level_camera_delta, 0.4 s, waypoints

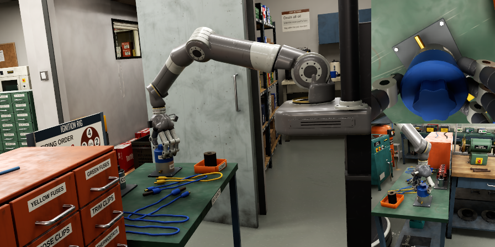R -138 402 1769, 0 100 0, 64 0 -77, 77, tips 0 -49 175, 30 39 177, 0 51 178, -30 42 178. Base. Camera 502, -1 16 99, 100 9 0

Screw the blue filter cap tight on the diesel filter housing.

R501500498500503500487t500499500i500501500m500501500r500501500 B500500500
